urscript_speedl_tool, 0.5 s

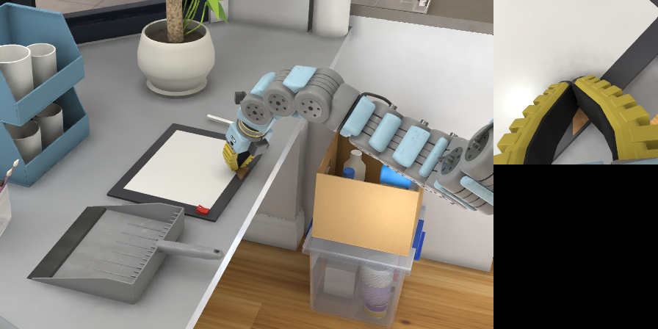R -3 973 1536, -25 90 35, 81 0 58, 0. Camera 1826, 1 54 84, 100 -2 0

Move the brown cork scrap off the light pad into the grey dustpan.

speedl(in_tool([-0.015, 0.016, 0.009, 0.01, -0.01, -0.01]), a=5)
rq_move(255)
